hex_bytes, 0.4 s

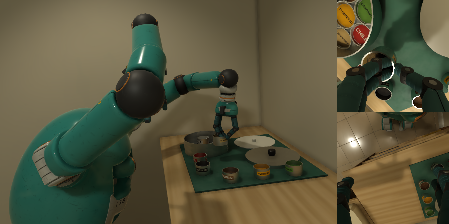R -56 164 797, 0 100 0, 22 0 97, 126, tips 0 -75 146, 12 74 147, -12 74 147. L 194 356 1093, -10 99 8, 79 13 -60, 0, tips 0 9 145, 12 -7 146, -12 -7 146. Base. Camera 476, -2 21 98, 99 10 0

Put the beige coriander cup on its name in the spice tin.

8008008008008008000008008008008008008008008008008CB42085F8017DA6F1FFF800800800800800800800800800800800800
